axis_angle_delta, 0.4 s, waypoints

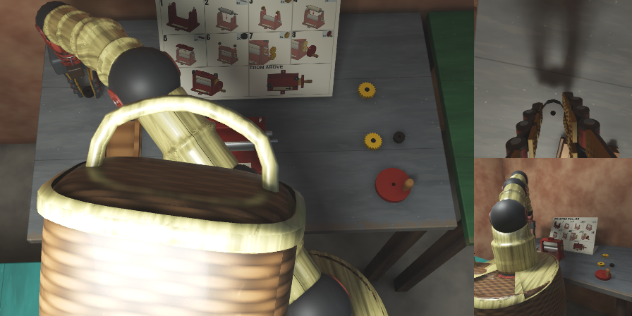R 718 326 62, 0 0 -100, 2 -100 0, 25. Base. Camera -95 162 1414, 37 -10 -92, -25 -97 0

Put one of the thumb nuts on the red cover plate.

position: -9.0 -8.4 8.8; rotation: -0.01 0.03 -1.00 5.4; gripper: 1.6
base: 0.0 0.0 0.0
